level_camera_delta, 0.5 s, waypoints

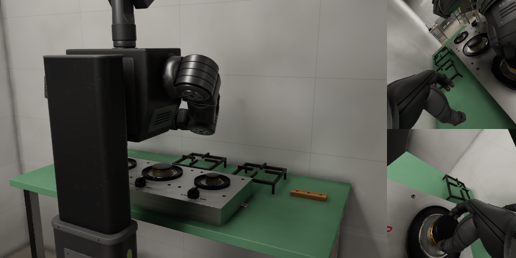R -302 414 1363, 0 100 -1, -52 0 85, 52, tips 13 6 105, 20 70 105, 5 71 105, -9 36 47, -18 36 42. L -229 369 1520, 1 100 0, -91 0 41, 55, tips 13 -5 104, 20 -73 105, 5 -73 105, -9 -34 55, -18 -32 50. Base. Camera 521, 0 22 97, 100 1 0

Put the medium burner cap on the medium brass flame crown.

R500513500500500500485t502524497i499488499m500488498r500500500l500500500 Lt500500500i500500500m500500500r500500500l501500499 B500500500
